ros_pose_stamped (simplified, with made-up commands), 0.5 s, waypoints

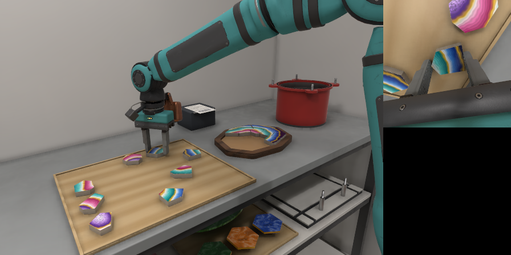R 692 175 27, 0 0 -100, 88 48 0, 52. Camera 23 556 359, 74 -58 -33, -63 -78 -4
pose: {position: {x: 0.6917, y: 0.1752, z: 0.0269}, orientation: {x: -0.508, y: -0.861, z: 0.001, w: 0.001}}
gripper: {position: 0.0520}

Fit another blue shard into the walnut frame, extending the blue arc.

pose: {position: {x: 0.6823, y: 0.1611, z: 0.0546}, orientation: {x: -0.453, y: -0.892, z: 0.002, w: 0.001}}
gripper: {position: 0.0422}
